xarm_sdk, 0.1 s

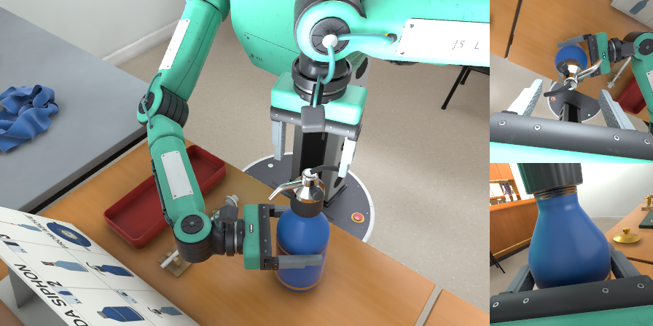R 452 318 129, -67 74 0, 74 67 0, 91. L 462 305 322, 0 1 -100, 32 -95 -1, 84. Camera 814 512 722, -50 -49 -71, -67 74 -3
right.set_servo_cartesian([452.0, 318.1, 128.8, -159.0, -89.8, 111.3])
right.set_gripper_position(704)
left.set_servo_cartesian([462.3, 305.4, 321.8, -179.7, -0.4, 18.6])
left.set_gripper_position(652)

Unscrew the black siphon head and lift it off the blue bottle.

right.set_servo_cartesian([452.7, 317.4, 126.5, -88.5, -89.6, 40.7])
right.set_gripper_position(633)
left.set_servo_cartesian([462.5, 306.9, 283.7, -179.7, -0.3, 17.1])
